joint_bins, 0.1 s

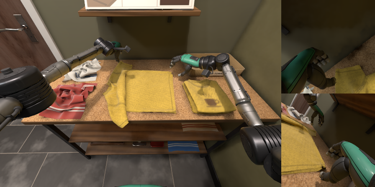R joints 52 23 -13 60 81 -60 -61, 700 -201 859, 32 37 -87, 57 66 49, 52, tips 15 12 124, 21 79 126, 4 80 125, -12 80 121, -27 81 109. L joints 87 14 -82 38 45 -30 39, 820 134 876, 37 -2 -93, -92 9 -38, 49, tips 15 -15 125, 21 -79 125, 4 -79 125, -13 -79 121, -28 -82 109. Torso joints 208. Base. Head 0 38. Camera 159 -1 1255, 67 0 -74, 0 -100 0

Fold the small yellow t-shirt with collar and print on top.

122 135 128 148 121 127 148 135 128 128 128 128 128 128 128 128 128 128 128 128 128 128 128 129 145 130 156 130 118 128 132 128 128 128 128 128 128 128 128 128 128 128 128 128 128 128 128 128 128 128 128 128
